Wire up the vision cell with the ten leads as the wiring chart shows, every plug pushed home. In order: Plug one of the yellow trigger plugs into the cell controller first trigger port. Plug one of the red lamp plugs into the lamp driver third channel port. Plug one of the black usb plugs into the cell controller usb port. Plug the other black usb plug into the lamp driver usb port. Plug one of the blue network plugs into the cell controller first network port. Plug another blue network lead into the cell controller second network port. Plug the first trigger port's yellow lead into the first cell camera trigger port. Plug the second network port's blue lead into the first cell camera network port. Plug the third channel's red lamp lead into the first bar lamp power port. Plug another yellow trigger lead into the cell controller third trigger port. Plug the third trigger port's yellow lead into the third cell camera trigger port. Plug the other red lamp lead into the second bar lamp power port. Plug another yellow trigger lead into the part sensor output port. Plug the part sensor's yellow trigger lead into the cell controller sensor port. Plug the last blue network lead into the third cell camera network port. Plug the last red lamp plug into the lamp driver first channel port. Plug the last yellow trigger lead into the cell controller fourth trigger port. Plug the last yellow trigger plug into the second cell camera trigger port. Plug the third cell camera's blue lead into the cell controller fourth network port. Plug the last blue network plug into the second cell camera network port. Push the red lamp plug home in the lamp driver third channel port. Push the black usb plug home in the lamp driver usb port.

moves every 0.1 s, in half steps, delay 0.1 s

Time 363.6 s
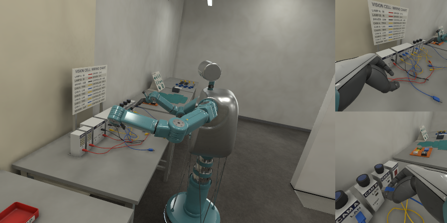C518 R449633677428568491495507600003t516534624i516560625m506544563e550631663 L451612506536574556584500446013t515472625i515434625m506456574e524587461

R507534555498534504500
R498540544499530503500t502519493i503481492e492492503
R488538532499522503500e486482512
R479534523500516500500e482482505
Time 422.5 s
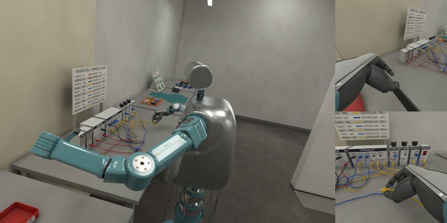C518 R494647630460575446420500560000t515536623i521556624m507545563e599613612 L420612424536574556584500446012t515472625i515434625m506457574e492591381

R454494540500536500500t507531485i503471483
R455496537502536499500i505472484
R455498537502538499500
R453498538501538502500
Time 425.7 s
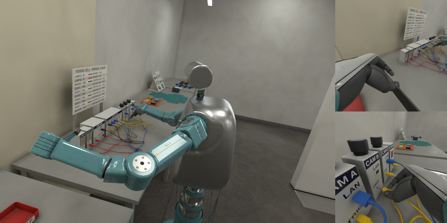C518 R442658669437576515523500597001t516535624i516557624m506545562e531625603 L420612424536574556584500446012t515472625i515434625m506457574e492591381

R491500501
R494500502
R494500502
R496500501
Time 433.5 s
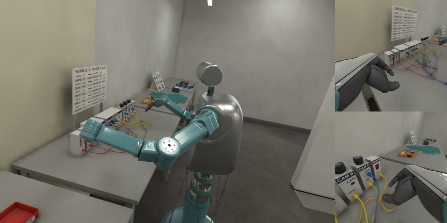C518 R473638672434576498497500600015t515526624i515568626m506543574e572632639 L441612457536574556584500446012t515472625i515434625m506457574e513591414

R505502399500470500500e524514489
R504502397500472500500e518512488
R505502399498472501500e516512487
R505504399498472501500e513512487
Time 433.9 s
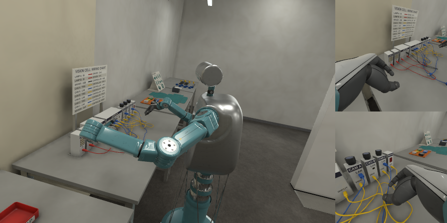C518 R474638649436575484476500597015t515526624i515568626m506543574e577635637 L441612457536574556584500446012t515472625i515434625m506457574e513591414

R503506400498472501500
R503506400498470501500
R505506399498470501500
R503508400498472501500
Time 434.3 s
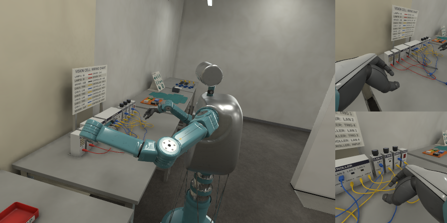C518 R476639627440574471457501590015t515526624i515568626m506543574e579638633 L441612457536574556584500446012t515472625i515434625m506457574e513591414

R503510400497472499500e493510483
R502510398497472499500e490508485
R502510398498472501500
R503512400498472501500
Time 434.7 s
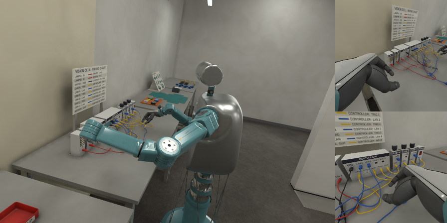C518 R477641605447574458439501580015t515526624i515568626m506543574e578640629 L441612457536574556584500446012t515472625i515434625m506457574e513591414

R503512400498472501500
R503512400498472501500
R503514400500472500500
R503518400499472498500e476508475
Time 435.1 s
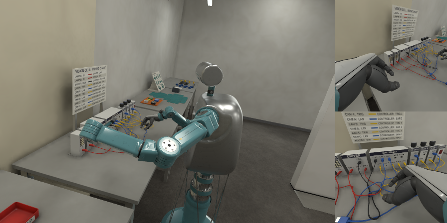C518 R478644583456573448424501566015t515526624i515568626m506543574e575643622 L441612457536574556584500446012t515472625i515434625m506457574e513591414

R501524403497472499500
R498530420498476501500
R495536441498480501500
R493534464
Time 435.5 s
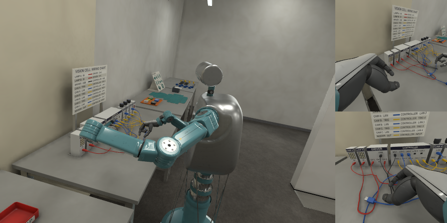C518 R479648564466573441414502551015t515526624i515568626m506543574e571645616 L441612457536574556584500446012t515472625i515434625m506457574e513591414

R492528481
R496516491
hold
hold
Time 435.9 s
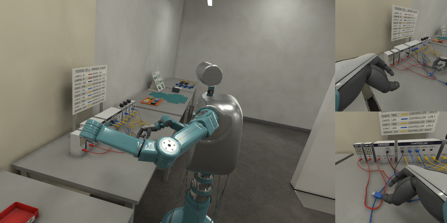C518 R477654557470573438411502545015t515526624i515568626m506543574e571646614 L441612457536574556584500446012t515472625i515434625m506457574e513591414

hold
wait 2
R496504491t500501500i500498500
R492508481501500502500i500499500
R489512472501500504500
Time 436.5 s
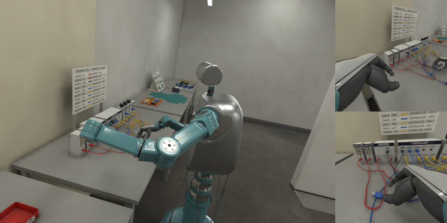C518 R477655556470573438411502546015t515526624i515568626m506543574e571647613 L441612457536574556584500446012t515472625i515434625m506457574e513591414

R485516467501502504500
R487526470501502504500
R490532478
R496532486
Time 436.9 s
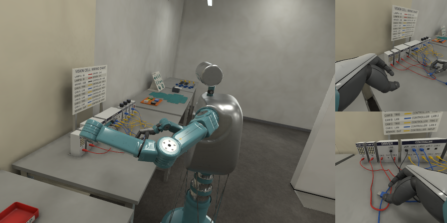C518 R474659550467572439411499546014t515526624i515567626m506543574e570648607 L441612457536574556584500446012t515472625i515434625m506457574e513591414

R498528494e504502499
R499522498
R498514501
R500508500
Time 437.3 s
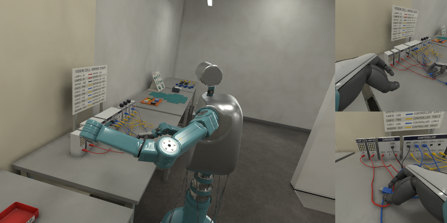C518 R474665548467572439411498546014t515526624i515567626m506543574e571649606 L441612457536574556584500446012t515472625i515434625m506457574e513591414

R500502500
hold
Rt500502500i500496500
Rt500504500i500494500
